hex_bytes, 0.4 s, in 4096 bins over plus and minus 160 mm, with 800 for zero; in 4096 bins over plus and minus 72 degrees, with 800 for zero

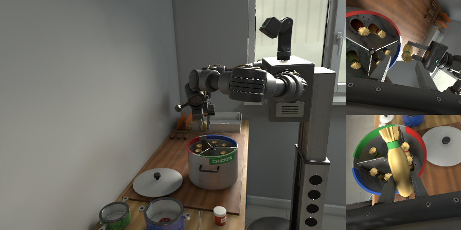R 125 463 1189, -15 74 -65, -97 1 23, 33. L 98 377 1087, 15 75 64, 8 -66 75, 54. Base. Camera 709, -3 31 95, 100 9 0

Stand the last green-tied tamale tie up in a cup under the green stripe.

8E08058407FD8387F9BB97F582C7AD7B77FC872816800800800
